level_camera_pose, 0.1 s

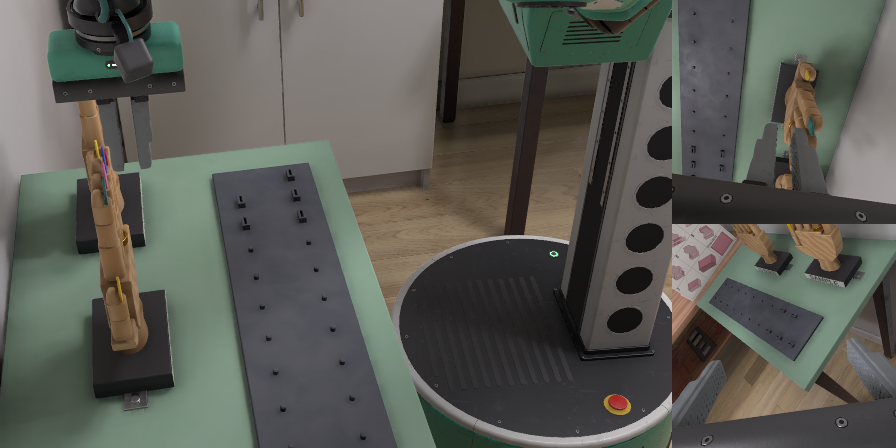R -66 526 1306, -24 55 -80, -80 36 48, 110. L -193 508 750, -2 100 -1, -98 -2 -20, 13. Base. Camera 787, 0 62 79, 100 0 0
R483632576476555420420536548110 L452627437498600499402498480013 B500500500

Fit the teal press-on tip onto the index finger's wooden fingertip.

R484631576 L463627440499600499402499480048
